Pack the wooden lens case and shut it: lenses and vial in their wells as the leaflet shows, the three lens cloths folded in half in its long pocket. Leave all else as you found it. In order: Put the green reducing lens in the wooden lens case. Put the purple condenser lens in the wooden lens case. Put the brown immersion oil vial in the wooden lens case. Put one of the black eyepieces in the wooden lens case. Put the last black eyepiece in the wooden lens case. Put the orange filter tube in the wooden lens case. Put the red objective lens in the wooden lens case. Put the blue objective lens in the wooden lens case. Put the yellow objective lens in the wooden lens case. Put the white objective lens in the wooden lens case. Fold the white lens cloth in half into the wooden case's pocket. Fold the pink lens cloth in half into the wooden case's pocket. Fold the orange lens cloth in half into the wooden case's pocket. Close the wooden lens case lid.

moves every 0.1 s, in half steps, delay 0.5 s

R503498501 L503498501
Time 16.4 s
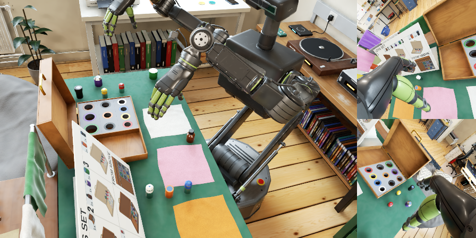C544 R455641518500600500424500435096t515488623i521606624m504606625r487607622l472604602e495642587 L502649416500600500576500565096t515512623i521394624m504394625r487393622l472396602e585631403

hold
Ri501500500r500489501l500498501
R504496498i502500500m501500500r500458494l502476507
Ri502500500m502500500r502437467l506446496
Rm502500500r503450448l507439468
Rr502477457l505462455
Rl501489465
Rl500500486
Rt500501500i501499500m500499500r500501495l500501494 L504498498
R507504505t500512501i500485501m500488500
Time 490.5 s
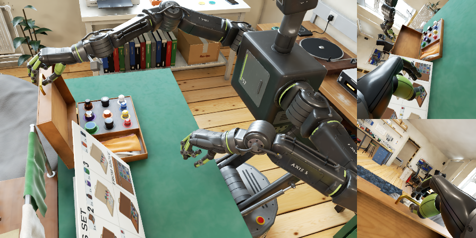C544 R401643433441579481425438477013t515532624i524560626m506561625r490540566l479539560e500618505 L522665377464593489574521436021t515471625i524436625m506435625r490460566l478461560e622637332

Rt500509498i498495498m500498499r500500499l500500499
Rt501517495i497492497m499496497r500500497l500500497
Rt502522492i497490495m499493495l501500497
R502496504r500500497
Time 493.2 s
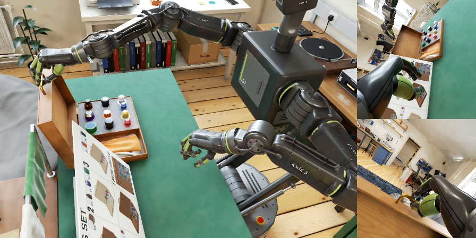C544 R401644433441579481425438477000t516537624i525549625m506549623r490543556l478542551e499618505 L522665377464593489574521436021t515471625i524436625m506435625r490460566l478461560e622637332

R540484514502500495500
R544484517501500493500e509468529
R546484518502500492500
R546486518504500491500
R548484517502498492500
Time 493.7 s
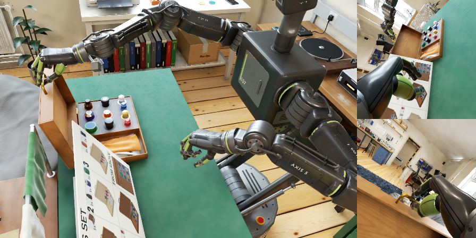C544 R403643434442579482424439477000t516538624i525549625m506549623r490543556l478542551e500616508 L522665377464593489574521436021t515471625i524436625m506435625r490460566l478461560e622637332

R548484517502498492500
R549486519502500492500
R549488519503500494500t501520492m500499500
R549488519502500495500e512480525
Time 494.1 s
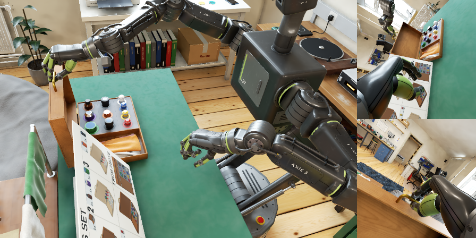C544 R412642437446582483421443476000t516537624i525549625m506549623r490543556l478542551e502610515 L522665377464593489574521436021t515471625i524436625m506435625r490460566l478461560e622637332

R549490519500500496500e511482524
R549494519e511486524
R544498517501500497500e509492520
R535496513e506494515
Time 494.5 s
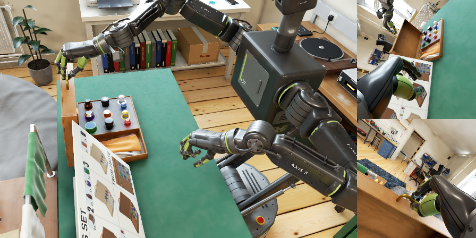C544 R422641440450585484418448475000t516537624i525548625m506549623r490543556l478542551e504606522 L522665377464593489574521436021t515471625i524436625m506435625r490460566l478461560e622637332

R526494511e503496510
R521492509e503494505
Re503496501
R507490505
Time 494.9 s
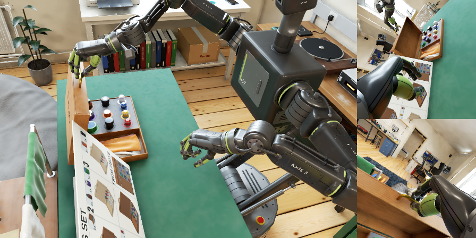C544 R431642443452586485417450475000t516537624i525549625m506550624r490543556l478542551e506604528 L522665377464593489574521436021t515471625i524436625m506435625r490460566l478461560e622638332

hold
hold
R511492508
R519494510501498497500
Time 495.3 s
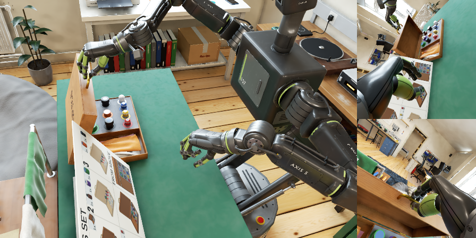C544 R435643444453587485417450475000t516537624i525549625m506550624r490543556l478542551e506603529 L522665377464593489574521436021t515471625i524436625m506435625r490460566l478461560e622637332

R530496513
R537500518i495489495
R543504520e507496517
R543508520e507496517
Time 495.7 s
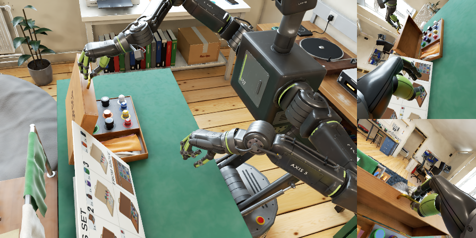C544 R436643444453587485417450475000t516537624i525549625m506551624r490543556l478542551e507603530 L522665376464593489574521436021t515471625i524436625m506435625r490460566l478461560e622638332

R545510519501500497500e505498513
R545514519e505500513
R543516520e503502514
R541518521501500502500m499496498e501508513
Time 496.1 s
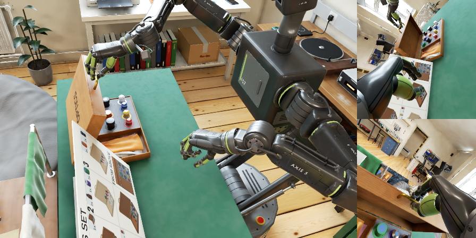C544 R442645446454587485417451474000t516537624i523550625m506551625r490543556l478542551e508603533 L522665376464593489574521436021t515471625i524436625m506435625r490460566l478461560e622638332

R541520521500500504500e500510512
R543524520498500505500e500510509
R542526518497502504500e498510508
R539526517497500504500t499518493e496514505
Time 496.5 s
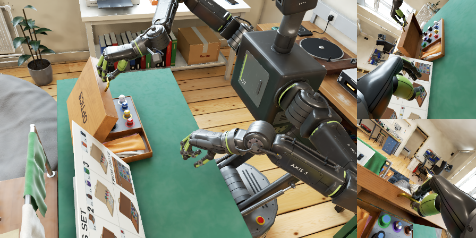C544 R451649449454588485416452474000t516538624i523550625m507552625r490543556l478542551e509603537 L522665376464593489574521436021t515471625i524436625m506435625r490460566l478461560e622637332

R539528517498500505500e495516503
R539532517500500504500e493518499
R538534515500500504500e491520496
R537534514500500504500e490520494
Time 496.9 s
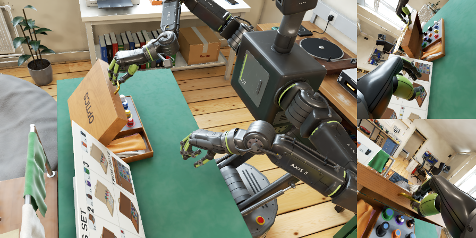C544 R459655451450585484418448475000t516539624i523550625m506551625r490543556l478542551e508605540 L522665377464593489574521436021t515471625i524436625m506435625r490460566l478461560e622637332

R537536514500500504500e489522492
R535538513498500505500e487524489
R535540513498498505500e488526486
R534540511500498504500
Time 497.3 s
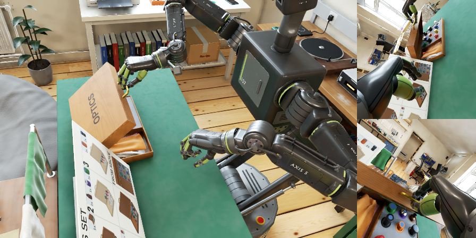C544 R465661454446582483421443476000t515540623i523551626m506551625r490543556l478542551e507609540 L522665377464593489574521436021t515471625i524436625m506435625r490460566l478461560e622637332

R531542510500500504500t500515494i497487495m500496498e483546489
R531544510498500505500e481560495
R531546510498498505500
R528546510498498505500t500516494i498485494m500495498e486554492
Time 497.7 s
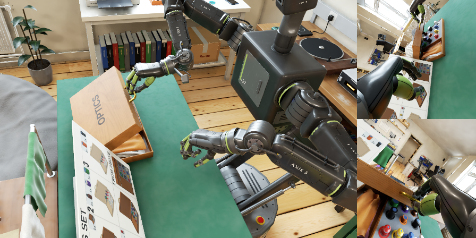C544 R471669456442579481424439477000t515541623i523551625m506551625r490543556l478542551e504613539 L522664377464593489574521436021t515471625i524436625m506435625r490460566l478461560e622637332

R525546509500500504500e489566492
R524548507500500504500e491572496
R523550508499498507500m499494496e496576500
R522550506499498507500e499574503
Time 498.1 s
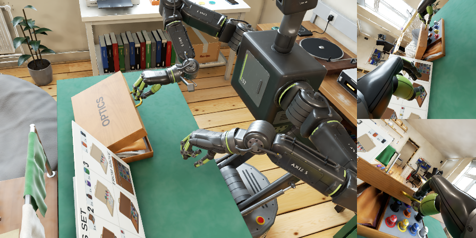C544 R476677457438576480427435478000t514540623i521551626m506550624r490543556l478542551e501623537 L522665377464593489574521436021t515471625i524436625m506435625r490460566l478461560e622637332

R521552505500500504500e501572502
R519548505498500505500e506570503
R516546505498498505500e511566503
R514538504500498504500e511554508
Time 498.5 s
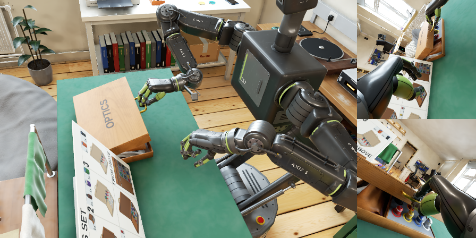C544 R479686458434572479431431479000t513539624i521550625m506549624r490543556l478542551e499637537 L522664377464593489574521436021t515471625i524436625m506435625r490460566l478461560e622637332

R513528502e512544505
R510520501e511532503
Re506518503
R508508502502498499500
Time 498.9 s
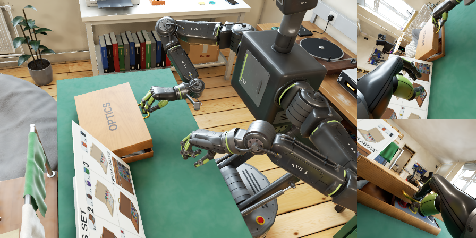C544 R481695459431568478434427481000t513539624i521549625m506548624r490543556l478542551e500651538 L522665377464593489574521436021t515471625i524436625m506435625r490460566l478461560e622637332

hold
hold
R507502501
R507500501e506512503
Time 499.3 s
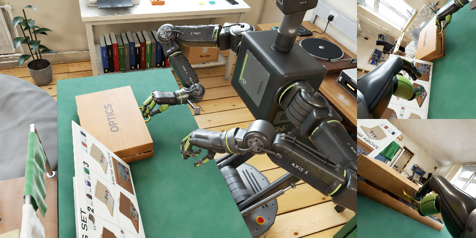C544 R482699459430567478435426481000t513539624i521549625m506548623r490543556l478542551e502657539 L522664377464593489574521436021t515471625i524436625m506435625r490460566l478461560e622637332

R505496502e508512510
R504496500t501518493i499488495e507512505
R505498502500500500500e504510500
Re502506499
hold
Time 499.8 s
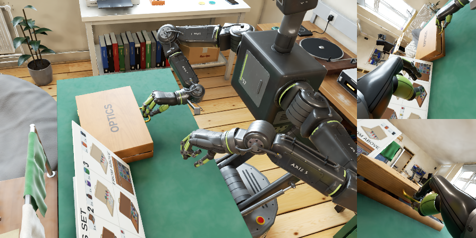C544 R482699459429567478436426481000t513539624i521549625m506548623r490543556l478542551e502658540 L522664377464593489574521436021t515471625i524436625m506435625r490460566l478461560e622637332

hold
hold
hold
hold
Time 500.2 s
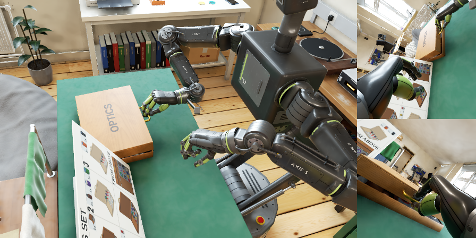C544 R481698459429567478436426481000t513539624i521549625m506548623r490543556l478542551e503660541 L522665377464593489574521436021t515471625i524436625m506435625r490460566l478461560e622638332

hold
hold
Rt500518492i499489495
hold
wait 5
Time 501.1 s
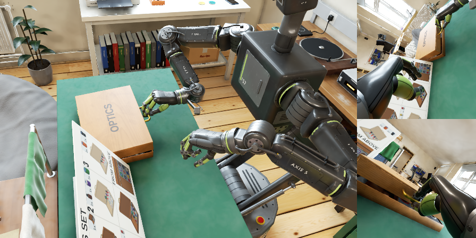C544 R481698459429567478436426481000t513540623i523549625m506548623r490543556l478542551e503660541 L522665377464593489574521436021t515471625i524436625m506435625r490460566l478461560e622638332

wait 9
R504502500
R505504502
R505506502
R505508502t500516494
R505508502
R505506502
R504504503
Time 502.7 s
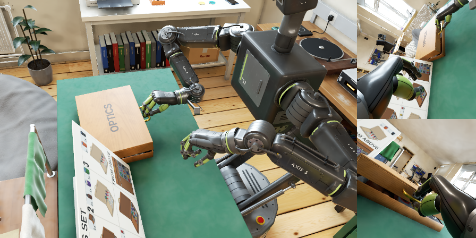C544 R481698459429567478436426481000t513541623i523549625m506548623r490543556l478542551e503660541 L522664377464593489574521436021t515471625i524436625m506435625r490460566l478461560e622638332

hold
R504502503
hold
hold
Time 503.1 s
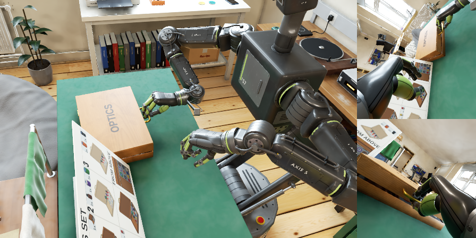C544 R482700459430567478435426481000t513541623i523549625m506548623r490543556l478542551e503661541 L522665377464593489574521436021t515471625i524436625m506435625r490460566l478461560e622638332

hold
R503498501
R503500501
hold
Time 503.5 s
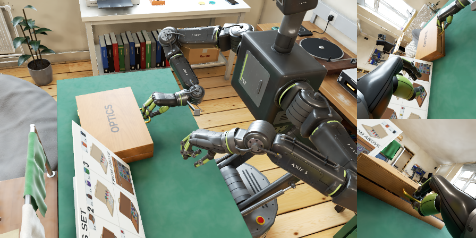C544 R482701459430568478435426481000t513541623i523549625m506548623r490543556l478542551e504661541 L522665377464593489574521436021t515471625i524436625m506435625r490460566l478461560e622638332

R503502501
R503502501t501516494i497489495
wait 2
R501504502t501512496i498492497m500496498
Rt500504499i499497499m500499499
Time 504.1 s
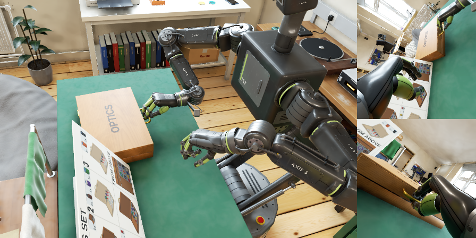C544 R482702459430568478435426481000t513541623i523548625m506548623r490543556l478542551e504662541 L522664377464593489574521436021t515471625i524436625m506435625r490460566l478461560e622638332

Rt500499500i500501500m500501500
Rt500496500i500504500m500503500
Rt500495500i500505500m500505500
Rt500491501i500510499m500512501r500498503l500499504
Ri500513500m500511501r500499503l500499503
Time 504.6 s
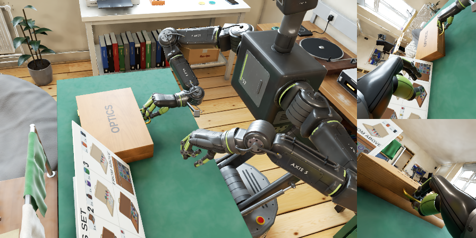C544 R481702459430567478436426481000t514541623i524549625m506549624r490543556l478542551e504662541 L522664377464593489574521436021t515471625i524436625m506435625r490460566l478461560e622638332

Rt501495500i500509500r500498506l501498505
Rt501498500m501508502r500499504l500500503
Rm501508503l500500503
Rm501509503r500500502l500500503
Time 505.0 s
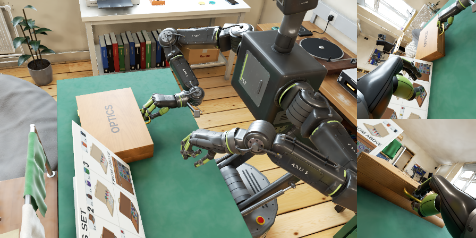C544 R482703459430568478435426480002t514536623i524553625m506553624r490543556l478542551e504662541 L522664377464593489574521436021t515471625i524436625m506435625r490460566l478461560e622638332

Rm501510503r500500502l500500502
Rm501510503r500500502
Rm501510503r500500502l501500501
Rm501510503
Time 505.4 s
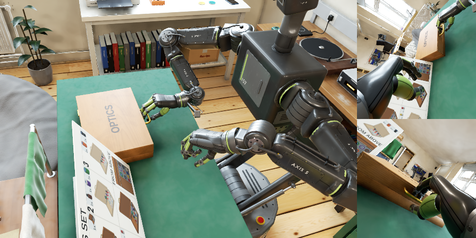C544 R482703459430568478435426480016t515530624i524563625m506559623r490541562l478540556e504663541 L523664377464593489574521436021t515471625i524436625m506435625r490460566l478461560e622638332

Rm501511503
Rl500499501
hold
Rm501511502
Rm500511502
Rm500511503
hold
Rm501510503
hold
R496494500
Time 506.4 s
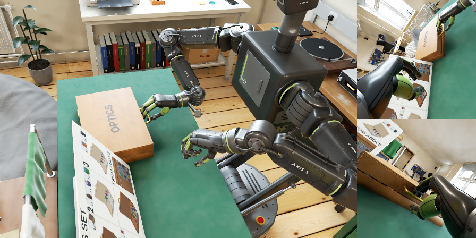C544 R483703459430567478435426480019t515530624i524563625m506564625r490541565l478539560e504663541 L523664377464593489574521436021t515471625i524436625m506435625r490460566l478461560e622638332

R500490500
R506484503m501508502
R513478507m501506501e496486502
R517476511m500502500e498488505
R521478513m499494498e506502515
R520482519m499492498e514512529
R516484525e515506531
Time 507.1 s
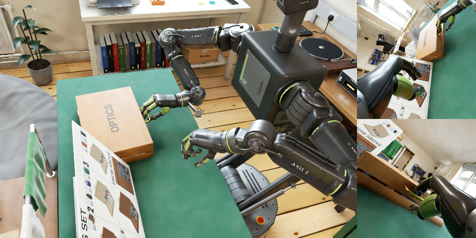C544 R483702459430567478435426480021t515530624i524563625m507568627r490541565l478539560e504662541 L522664377464593489574521436021t515471625i524436625m506435625r490460566l478461560e622638332

R514488525
R511492519
R508494514m500499500
R504496511
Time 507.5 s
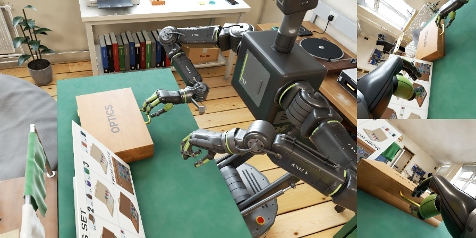C544 R487697461430568478435426480021t515530624i524564625m507569626r490541565l478539560e505662544 L522665377464593489574521436021t515471625i524436625m506435625r490460566l478461560e622637332

hold
R501498502
L501498502
hold
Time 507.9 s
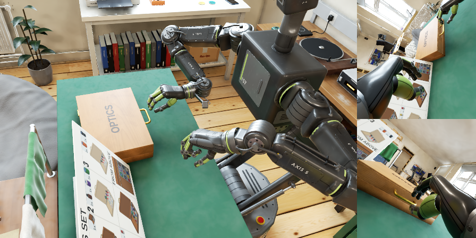C544 R490695466430568478435426480019t515530624i524564625m506565625r490541565l478539560e507662548 L522664377464593489574521436021t515471625i524436625m506435625r490460566l478461560e622637332

hold
hold
R500500500
R498502501
R498502501
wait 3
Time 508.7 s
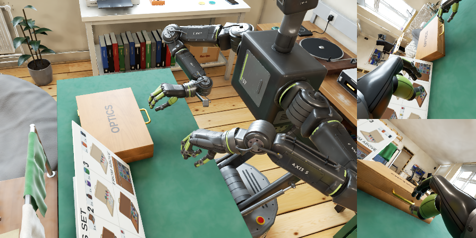C544 R490695467430568478435426480019t515530624i524563625m506564625r490541565l478539560e507662549 L522664377464593489574521436021t515471625i524436625m506435625r490460566l478461560e622637332

B495500500
B483500500
B467500500
B455500500
B448500500
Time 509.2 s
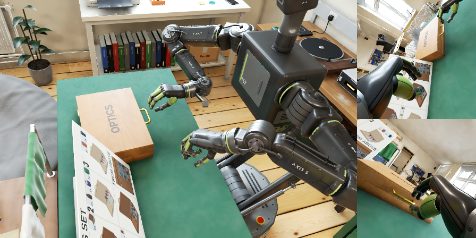C544 R490695467430568478435426480019t515530624i524564625m506564625r490541565l478539560e507662549 L522664377464593489574521436021t515471625i524436625m506435625r490460566l478461560e622637332

B448500500
B456500500
B470500500
B487500500
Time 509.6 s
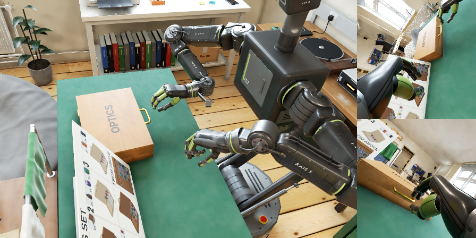C544 R498696469430568478435427480019t515530624i524564625m506564625r490541565l478539560e519662552 L530665379465593489574521436021t515471625i524436625m506435625r490460566l478461560e634637335

hold
hold
hold
hold
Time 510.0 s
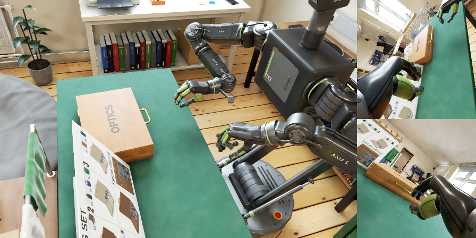C544 R519695476429567478436426481019t515530624i524564625m506564625r490541565l478539560e537662558 L552664386464592489574521436021t515471625i524436625m506435625r490460566l478461560e651637341

hold
hold
hold
hold
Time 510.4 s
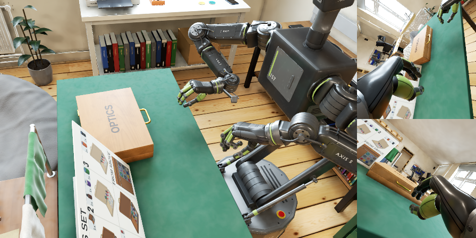C544 R518696476430568478435426480019t515530624i524564625m506564625r490541565l478539560e537662558 L551665386465593489574521436021t515471625i524436625m506435625r490460566l478461560e651637341

R498496501t500488500i500511500m500511500 Lt500510499i500489500m500489500
R497492499501500497500t500477500i500522501m500523500 Lt500522500i500477501m500480501
R496486500502500495500t500468500i500533500m500529500 L502498499t500532500i500468500m500472501
R493484499502500495500t501472500i500529500m500532500 Lt500529500i500472500m500468500
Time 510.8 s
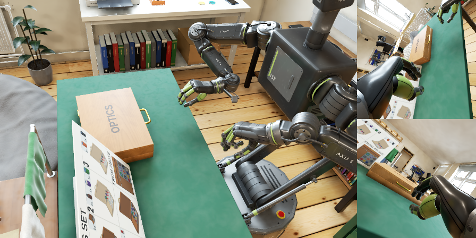C544 R520695476430568478435426480019t515530624i524564625m506564625r490541565l478539560e537662558 L553664386464593489574521436021t515471625i524436625m506435625r490460566l478461560e652637341

R490482499502500495500t501482499 L502498499t500518499m500478499
R490480499502500495500t500489498i500507499 L502498499t500511498i500493499
R490480499502500495500i500503499m500503499 L503498496i500497499
R490480499502500495500
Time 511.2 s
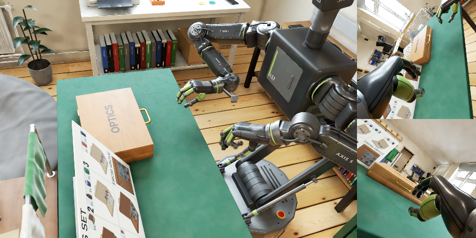C544 R519695476431569478434427480050t515515625i524580626m506580626r490541565l478539560e537661558 L552664386464593489574521436051t515486625i524419626m506421626r490460566l478461560e652637341

R490480499501500493500 L502498499
R490480499502500492500 L502498499
R490482499503500494500 L502498499
R490480499502500495500 L502498499
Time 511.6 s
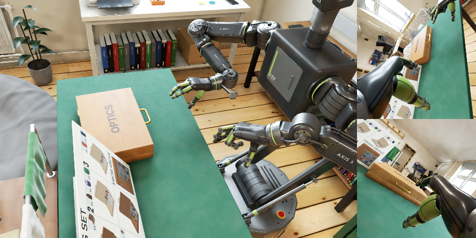C544 R517691475434572479431431479096t515490624i524603625m506606626r490541565l478539560e536657559 L553664385464593489574521436096t515511623i524397625m507394625r490460566l478461560e653638341

R490480499502500495500e496476502 L502498499
R490480499502500495500 L502498499
R490482499501500493500 L501498497
R490482499501500493500 L501498497
